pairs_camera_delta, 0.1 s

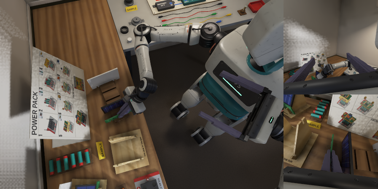R -111 104 878, -53 54 65, -44 -83 34, 5. L 214 0 500, -85 -48 22, 51 -85 11, 128. Base. Camera 895, 1 -39 -92

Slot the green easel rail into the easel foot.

R: position x=+2 y=-9 z=-25 rotation rx=+0.0 ry=-1.0 rz=-2.3 grip=-5 | L: position x=+0 y=+0 z=+0 | base forward=+0 left=+0 turn_left=+0.0
